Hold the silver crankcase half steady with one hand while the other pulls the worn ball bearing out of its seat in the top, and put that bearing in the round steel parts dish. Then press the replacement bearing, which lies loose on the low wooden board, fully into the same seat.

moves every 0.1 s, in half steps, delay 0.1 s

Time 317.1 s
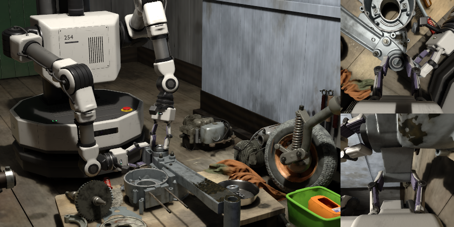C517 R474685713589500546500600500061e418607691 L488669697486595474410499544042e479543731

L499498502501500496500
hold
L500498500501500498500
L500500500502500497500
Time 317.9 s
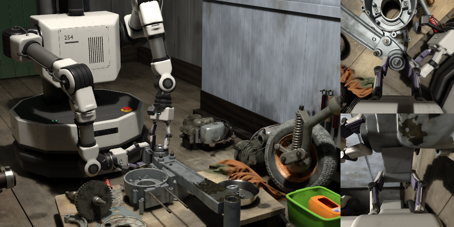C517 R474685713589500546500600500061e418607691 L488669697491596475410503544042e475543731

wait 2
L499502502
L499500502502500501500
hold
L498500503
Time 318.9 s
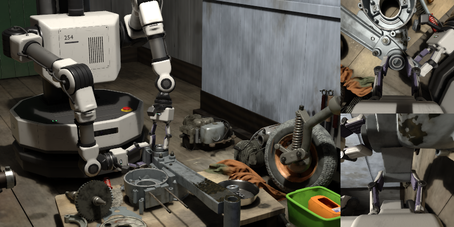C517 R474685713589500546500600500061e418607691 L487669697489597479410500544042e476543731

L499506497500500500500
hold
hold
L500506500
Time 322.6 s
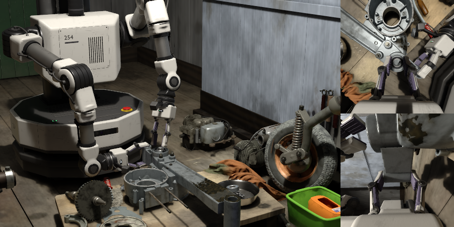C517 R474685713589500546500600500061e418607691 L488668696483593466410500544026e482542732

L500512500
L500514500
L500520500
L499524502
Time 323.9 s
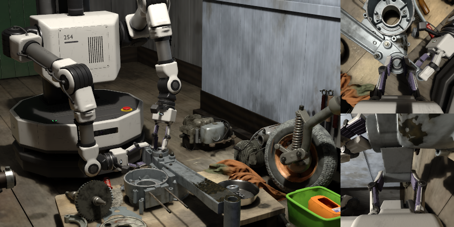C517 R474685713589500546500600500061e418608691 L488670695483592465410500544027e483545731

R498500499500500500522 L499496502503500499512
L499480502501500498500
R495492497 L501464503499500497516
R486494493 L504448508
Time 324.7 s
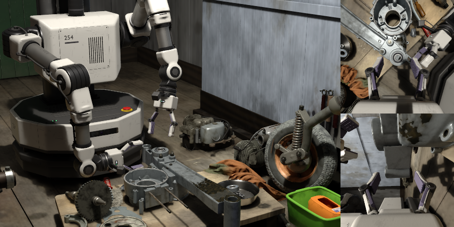C517 R465684709589500546500600500084e412606686 L491652700483593466410500544077e483529742

R435472467 L523436530500500500503
R450472474 L519452522
R468480484 L512468515
R484492492
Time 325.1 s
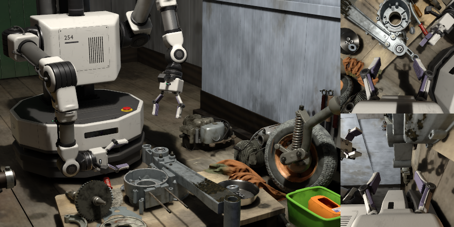C517 R455680704589500546500600500084e405601679 L495643704483592466410500544080e487520751

L501496503
R500498500
hold
hold
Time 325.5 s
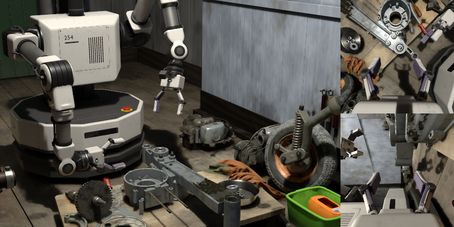C517 R454679703589500546500600500084e404601678 L495642705483593466410500544080e487520751

hold
hold
hold
hold
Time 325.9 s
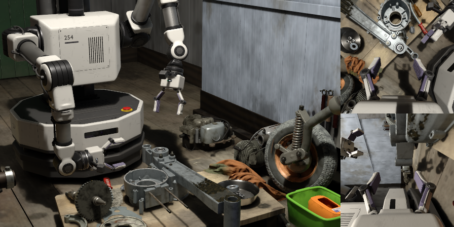C517 R454679703589500546500600500084e404601678 L495642705483593466410500544080e487520751

hold
hold
hold
hold
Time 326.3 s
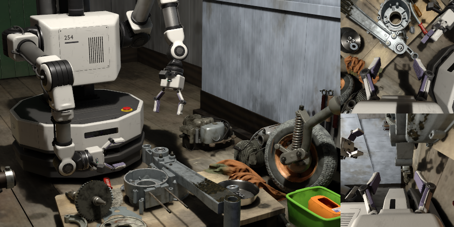C517 R454679703589500546500600500084e405601678 L495642705483593466410500544080e487520751

done
